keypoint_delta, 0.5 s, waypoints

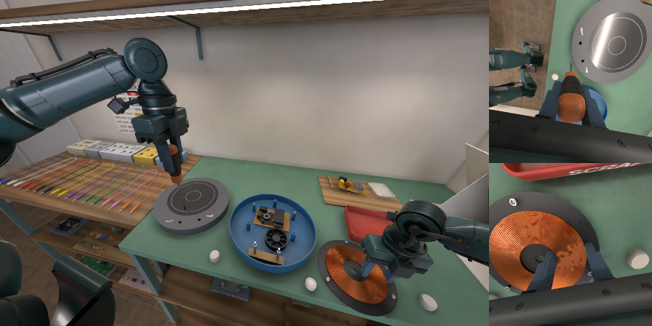R 346 469 218, 0 100 0, 97 0 -25, 45. L -170 201 337, 0 100 0, 25 0 97, 29. Base. Camera 487, 0 51 86, 100 0 0

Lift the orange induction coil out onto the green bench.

R500501499489499503510500498 L500500500493499471507499527 B500500500
